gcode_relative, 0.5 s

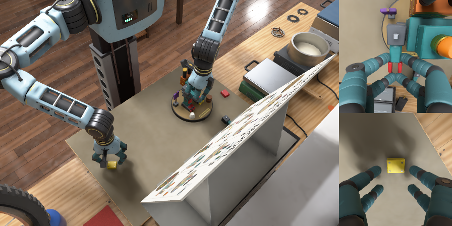R 404 -372 907, 0 0 -100, -65 -76 0, 44, tips 19 -30 131, 19 30 131, -19 30 131, -19 -30 131. L 464 -10 1015, -1 -3 -100, -7 100 -3, 13, tips 19 14 130, 19 -15 131, -19 -5 127, -19 6 127. Base. Camera 853 -526 1796, -42 40 -81, 67 74 2

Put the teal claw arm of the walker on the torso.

T1 G91 G1 X0.0 Y0.0 Z0.0 A0.0 B0.0 C0.0 S44.5
T2 G91 G1 X0.0 Y0.0 Z0.0 A0.0 B0.0 C0.0 S27.9
T2 M100 (thumb) 0.1 8.3 1.3
T2 M100 (index) 0.0 -8.7 0.5
T2 M100 (middle) 0.0 -16.6 3.6
T2 M100 (ring) 0.0 19.0 3.5
